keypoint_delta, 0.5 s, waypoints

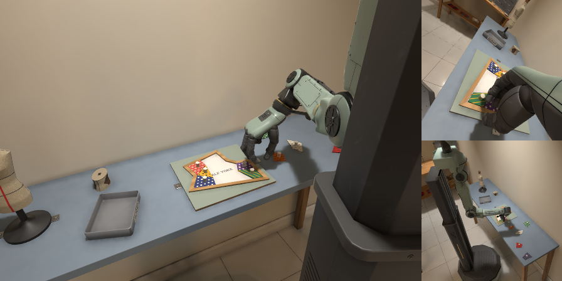R 142 491 712, 1 100 0, -99 1 -17, 22, tips 19 35 148, 31 76 150, 8 76 149, -13 48 79. Base. Camera 552, -2 51 86, 100 5 0

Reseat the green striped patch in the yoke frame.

R489507490502501500493500499t500500500i500501500r500500500 B500500500
